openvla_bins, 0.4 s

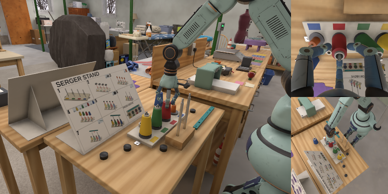R 107 30 913, -6 92 39, -90 12 -41, 46, tips 0 -31 146, 26 15 146, -27 15 146. Camera 505, 5 -91 -41

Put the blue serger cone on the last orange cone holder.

129 118 124 128 128 128 92 128 128 129 128 128 128 128 129 129
